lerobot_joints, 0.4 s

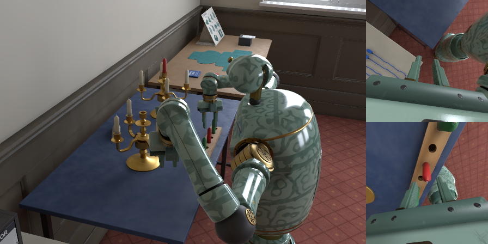R joints 115 104 -103 130 -120 111 51, 308 -420 123, -8 15 -99, -88 -48 0, 43. L joints 139 88 -78 118 -101 138 105, 334 352 383, 14 -41 -90, -94 -34 1, 26. Torso joints 227. Base. Camera 126 1275 985, 16 -88 -45, -98 -20 3
{"right_j1.pos": 115.1, "right_j2.pos": 104.3, "right_j3.pos": -103.5, "right_j4.pos": 130.2, "right_j5.pos": -119.8, "right_j6.pos": 111.1, "right_j7.pos": 51.5, "right_grip.pos": 39, "left_j1.pos": 139.3, "left_j2.pos": 88.0, "left_j3.pos": -77.8, "left_j4.pos": 117.6, "left_j5.pos": -100.6, "left_j6.pos": 138.1, "left_j7.pos": 104.5, "left_grip.pos": 24, "t1.pos": 226.6, "forward.pos": 0.0, "left.pos": 0.0, "turn_left.pos": 0.0}

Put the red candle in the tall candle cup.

{"right_j1.pos": 111.8, "right_j2.pos": 103.7, "right_j3.pos": -110.5, "right_j4.pos": 128.8, "right_j5.pos": -119.7, "right_j6.pos": 99.0, "right_j7.pos": 55.6, "right_grip.pos": 39, "left_j1.pos": 139.3, "left_j2.pos": 88.0, "left_j3.pos": -77.8, "left_j4.pos": 117.6, "left_j5.pos": -100.6, "left_j6.pos": 138.1, "left_j7.pos": 104.5, "left_grip.pos": 24, "t1.pos": 226.5, "forward.pos": 0.0, "left.pos": -0.1, "turn_left.pos": 0.0}
